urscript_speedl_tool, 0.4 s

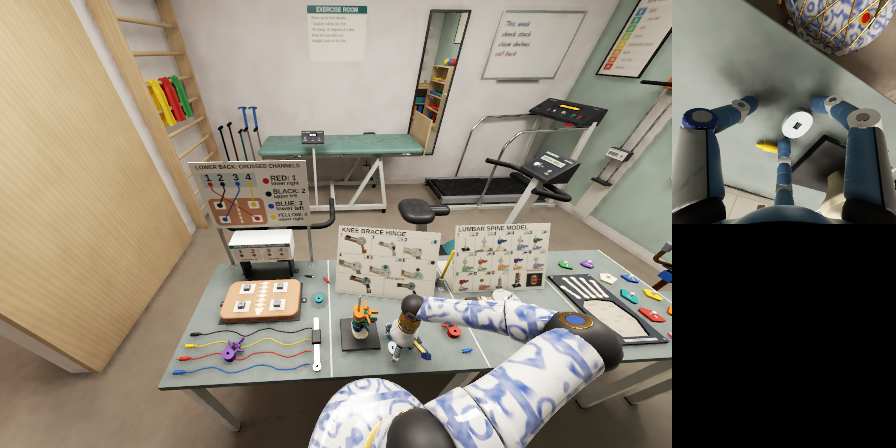R 223 837 368, -2 100 1, -100 -2 -3, 67, tips 0 -41 147, 36 21 147, -36 21 147. Base. Camera 852, 0 61 79, 100 0 0

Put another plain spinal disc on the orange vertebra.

speedl(in_tool([0.000, -0.001, 0.005, 0.00, 0.00, 0.00]), a=5)
rq_move(169)
set_thumb([0.000, 0.029, 0.000])
set_index([-0.021, -0.013, 0.000])
set_middle([0.024, -0.014, 0.000])
set_base([0.000, 0.000, 0.000])
